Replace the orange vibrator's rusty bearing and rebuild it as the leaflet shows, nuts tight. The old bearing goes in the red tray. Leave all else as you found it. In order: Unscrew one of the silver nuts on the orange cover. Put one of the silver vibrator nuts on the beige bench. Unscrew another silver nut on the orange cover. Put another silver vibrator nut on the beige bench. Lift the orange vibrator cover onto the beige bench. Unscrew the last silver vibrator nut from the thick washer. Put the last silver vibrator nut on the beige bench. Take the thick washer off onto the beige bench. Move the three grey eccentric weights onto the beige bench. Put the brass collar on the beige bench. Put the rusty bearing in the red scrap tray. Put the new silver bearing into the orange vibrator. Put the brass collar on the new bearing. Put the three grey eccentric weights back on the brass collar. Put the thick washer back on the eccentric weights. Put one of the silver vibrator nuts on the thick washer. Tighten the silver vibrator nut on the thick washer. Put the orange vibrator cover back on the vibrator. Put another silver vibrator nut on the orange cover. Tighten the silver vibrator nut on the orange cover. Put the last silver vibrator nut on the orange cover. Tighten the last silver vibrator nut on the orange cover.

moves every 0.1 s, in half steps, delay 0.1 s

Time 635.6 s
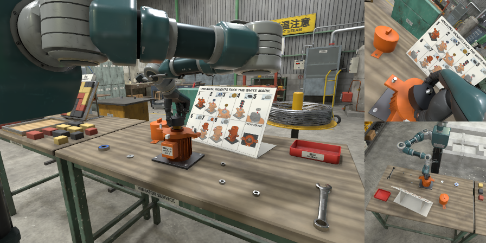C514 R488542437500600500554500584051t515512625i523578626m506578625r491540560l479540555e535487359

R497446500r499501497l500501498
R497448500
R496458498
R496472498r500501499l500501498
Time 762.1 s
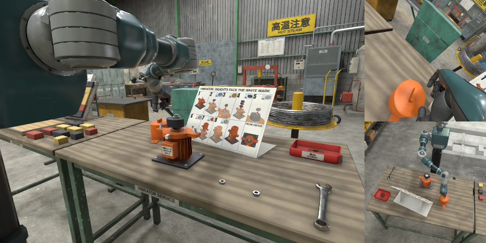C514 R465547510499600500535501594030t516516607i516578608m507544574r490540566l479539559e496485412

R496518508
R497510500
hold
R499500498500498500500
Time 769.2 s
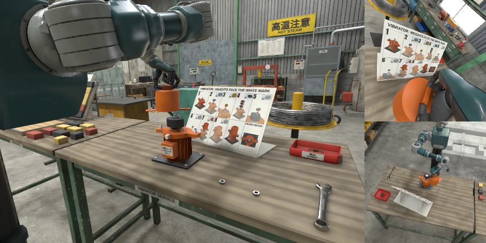C514 R480514467500600501600500500022t517521607i517571608m507545562r490543556l478542551e507462402

R512470456500532500500e504462483
R513472453500532500500e505454478
R514472449498532501500e501444473
R516474445498532501500e501442467
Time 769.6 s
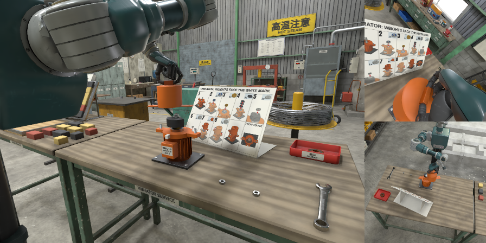C514 R483509457500600501597500476022t517521607i517571608m507545562r490543556l478542551e508453398

R518476443500532500500e503444463
R518486443499528498500e505452465
R514498449497522500500e504462468
R509516461498514501500e500474479
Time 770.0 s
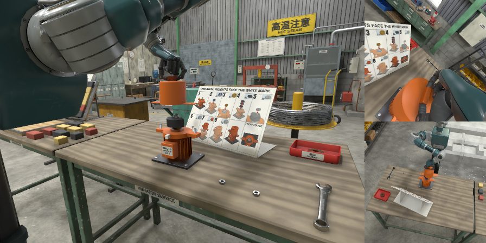C514 R487505445500600501589500455022t517521607i517571608m507545562r490543556l478542551e509441390

R505528478500508500500e495482491
R499526490e492490499
R497518497e490494503
R496506498500500500500e494496502
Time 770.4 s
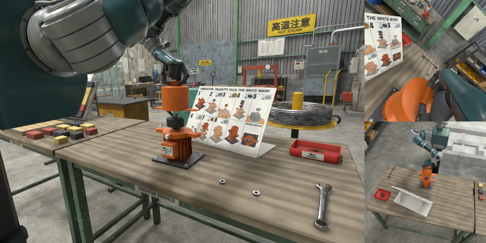C514 R489510440500600500586500449022t517521607i517571608m507545562r490543556l478542551e509436387

Re498498501
hold
hold
R497498500
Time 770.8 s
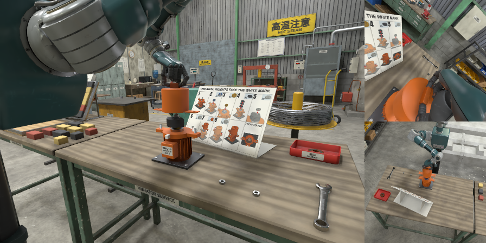C514 R489511439500600500586500449022t517521607i517571608m507545562r490543556l478542551e508435387

hold
hold
R496498501
hold
hold
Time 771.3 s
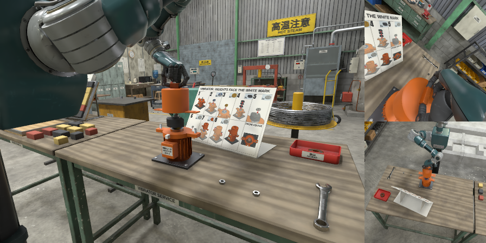C514 R489512440500600500586500449022t517521607i517571608m507545562r490543556l478542551e508436387

hold
R500500497500502500500
R502506496500504500500
R502510496
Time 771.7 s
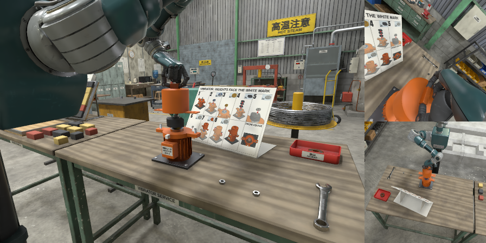C514 R490512440500600500585500448022t517521607i517571608m507545562r490543556l478542551e508436387

R499512498
R497522500
R496532498
R496538498
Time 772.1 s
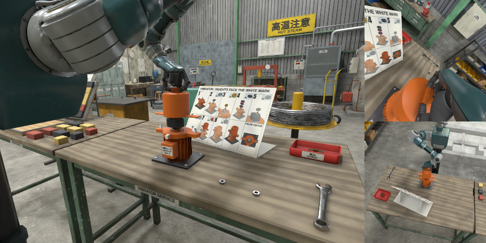C514 R490517439500600500585500447022t517521607i517571608m507545562r490543556l478542551e509438388

R497536500
R497526500
R496514498
R496504498
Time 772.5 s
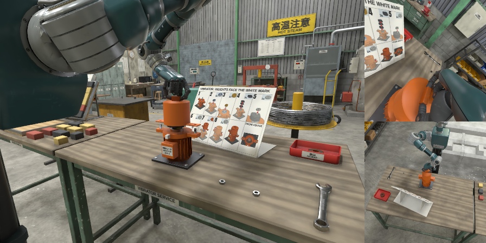C514 R490524440500600500585500447022t517521607i517571608m507545562r490543556l478542551e509442391

hold
hold
R497500500
R497504500
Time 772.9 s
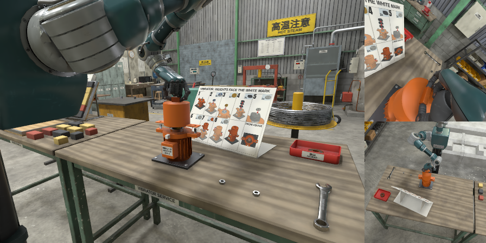C514 R490525439500600500585500447022t517521607i517571608m507545562r490543556l478542551e509442391

R497504500
R497504500
R496504498
R496504498
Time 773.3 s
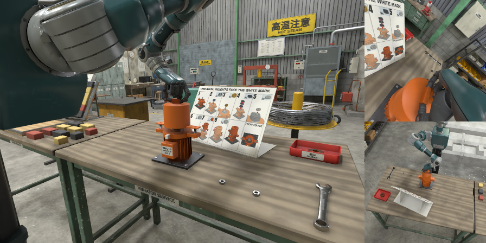C514 R490526440500600500585500447022t517521607i517571608m507545562r490543556l478542551e509443392

R496502498
R499502498
R499500498
hold
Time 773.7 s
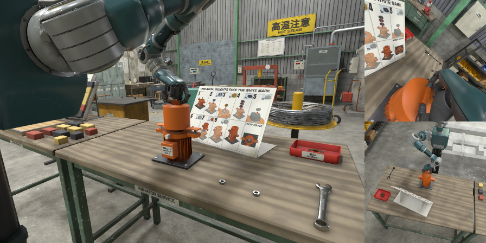C514 R490527439500600500585500447022t517521607i517571608m507545562r490543556l478542551e509444392

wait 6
R497502497
R497506497
R497506500
R497506500
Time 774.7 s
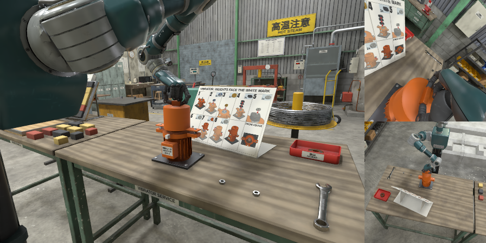C514 R490528439500600500585500447022t517522607i517571609m507545562r490543556l478542551e510444392

R497506500
R496506498
R496506498
R496506498
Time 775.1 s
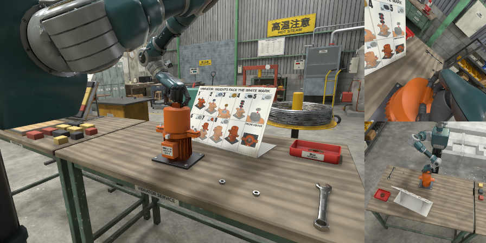C514 R490530439500600500585500447022t517522607i517571609m507545562r490543556l478542551e510445393

R499506498
R500506500
R498496501
R500496500
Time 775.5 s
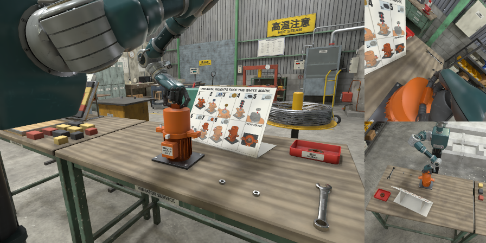C514 R490531439500600500585500447022t517521607i517571608m507545562r490543556l478542551e510446393

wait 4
R499500498t500512496i502488495
Rt500503499i501497499
Rt500499500i500501500
Rt500498500i500502500
Rt500498500i500502500
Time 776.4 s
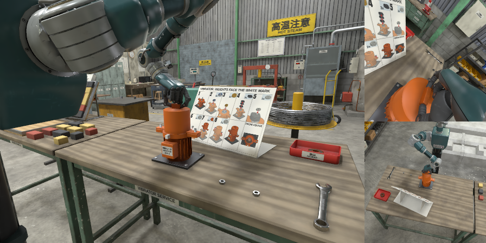C514 R490531439500600500585500447023t516520607i517572608m507545562r490543556l478542551e510446393

R497500500t499498500i499503500
Rt498496501i499505500m500499503r500499502l500499501
Rt499496500m500499506r500496504l501498505
Rt500498499i500502499m500500507r500499505l500499503
